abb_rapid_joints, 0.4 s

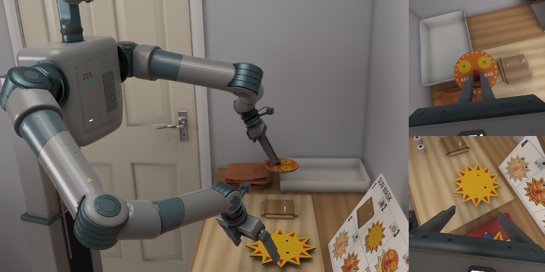R joints 55 28 -82 92 -117 52 -9, 612 1 98, 16 48 -86, 95 -32 0, 128. L joints 84 1 122 109 -44 -72 64, 512 570 143, 44 8 -89, 19 -98 0, 19. Torso joints 891. Base. Camera 968 -1095 861, -39 86 -33, 92 40 -5
T_ROB_R: MoveAbsJ [55.2,27.6,-82.1,92.0,-116.7,52.2,-8.6], vmax, fine, tool0;
T_ROB_R: g_MoveTo 127.8;
T_ROB_L: MoveAbsJ [83.7,0.6,122.5,109.1,-44.2,-72.1,63.7], vmax, fine, tool0;
T_ROB_L: g_MoveTo 18.6;
Set_torso [891.4];
Set_base [0.0,0.0,0.0];

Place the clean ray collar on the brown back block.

T_ROB_R: MoveAbsJ [54.9,22.8,-83.0,85.7,-114.6,50.7,-14.1], vmax, fine, tool0;
T_ROB_R: g_MoveTo 128.0;
T_ROB_L: MoveAbsJ [83.7,0.6,122.5,109.2,-44.2,-72.2,63.7], vmax, fine, tool0;
T_ROB_L: g_MoveTo 12.1;
Set_base [-0.1,0.1,0.0];
